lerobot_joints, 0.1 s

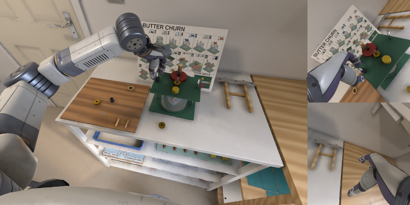R joints 133 74 -121 112 71 -78 65, 530 -412 232, 0 0 -100, 89 -46 0, 96, tips 15 -13 123, 24 106 124, 6 106 125, -10 40 66, -21 39 60. L joints 75 38 -63 110 59 -83 41, 563 96 176, 0 0 -100, -92 40 0, 31, tips 15 -24 124, 24 -70 125, 6 -69 126, -10 -40 66, -21 -40 59. Torso joints 645. Base. Head 12 51. Camera 125 16 531, 62 13 -77, 21 -98 0
{"right_j1.pos": 132.7, "right_j2.pos": 73.8, "right_j3.pos": -121.4, "right_j4.pos": 111.8, "right_j5.pos": 70.6, "right_j6.pos": -78.2, "right_j7.pos": 64.7, "right_grip.pos": 100, "right_thumb_x.pos": 15.3, "right_thumb_y.pos": -12.8, "right_thumb_z.pos": 122.7, "right_index_x.pos": 23.9, "right_index_y.pos": 105.9, "right_index_z.pos": 124.1, "right_middle_x.pos": 6.2, "right_middle_y.pos": 106.0, "right_middle_z.pos": 125.2, "right_ring_x.pos": -9.8, "right_ring_y.pos": 40.1, "right_ring_z.pos": 65.9, "right_little_x.pos": -21.5, "right_little_y.pos": 39.1, "right_little_z.pos": 59.7, "left_j1.pos": 74.6, "left_j2.pos": 38.1, "left_j3.pos": -62.6, "left_j4.pos": 109.7, "left_j5.pos": 59.3, "left_j6.pos": -83.0, "left_j7.pos": 40.7, "left_grip.pos": 32, "left_thumb_x.pos": 14.8, "left_thumb_y.pos": -23.8, "left_thumb_z.pos": 124.4, "left_index_x.pos": 23.8, "left_index_y.pos": -69.5, "left_index_z.pos": 125.3, "left_middle_x.pos": 6.5, "left_middle_y.pos": -69.4, "left_middle_z.pos": 125.7, "left_ring_x.pos": -9.8, "left_ring_y.pos": -40.5, "left_ring_z.pos": 66.1, "left_little_x.pos": -20.9, "left_little_y.pos": -39.5, "left_little_z.pos": 59.4, "t1.pos": 645.0, "forward.pos": 0.0, "left.pos": 0.0, "turn_left.pos": 0.0, "pan.pos": 11.9, "tilt.pos": 50.6}

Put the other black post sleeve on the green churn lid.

{"right_j1.pos": 132.6, "right_j2.pos": 73.7, "right_j3.pos": -121.5, "right_j4.pos": 111.9, "right_j5.pos": 70.5, "right_j6.pos": -78.1, "right_j7.pos": 64.8, "right_grip.pos": 100, "right_thumb_x.pos": 15.4, "right_thumb_y.pos": -11.9, "right_thumb_z.pos": 122.8, "right_index_x.pos": 23.8, "right_index_y.pos": 105.3, "right_index_z.pos": 124.4, "right_middle_x.pos": 6.2, "right_middle_y.pos": 105.8, "right_middle_z.pos": 125.0, "right_ring_x.pos": -9.8, "right_ring_y.pos": 40.2, "right_ring_z.pos": 65.2, "right_little_x.pos": -21.3, "right_little_y.pos": 39.1, "right_little_z.pos": 59.8, "left_j1.pos": 77.2, "left_j2.pos": 39.8, "left_j3.pos": -60.8, "left_j4.pos": 110.1, "left_j5.pos": 62.9, "left_j6.pos": -84.9, "left_j7.pos": 39.5, "left_grip.pos": 33, "left_thumb_x.pos": 14.7, "left_thumb_y.pos": -24.3, "left_thumb_z.pos": 124.4, "left_index_x.pos": 23.8, "left_index_y.pos": -69.9, "left_index_z.pos": 125.3, "left_middle_x.pos": 6.4, "left_middle_y.pos": -69.8, "left_middle_z.pos": 125.7, "left_ring_x.pos": -9.8, "left_ring_y.pos": -40.5, "left_ring_z.pos": 66.1, "left_little_x.pos": -20.6, "left_little_y.pos": -39.5, "left_little_z.pos": 59.5, "t1.pos": 645.8, "forward.pos": 0.0, "left.pos": -0.1, "turn_left.pos": 0.0, "pan.pos": 11.9, "tilt.pos": 50.6}
